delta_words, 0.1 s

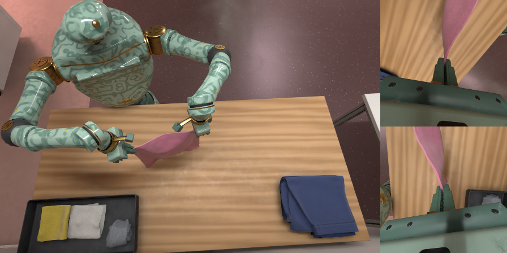R -223 789 210, 35 94 5, 31 -6 -95, 3. L 23 778 290, -4 100 -1, -31 0 95, 3. Base. Camera 1108, 0 93 36, 100 0 0

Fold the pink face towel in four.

R right 0 tipaway 0 close 3 L right 0 open 3
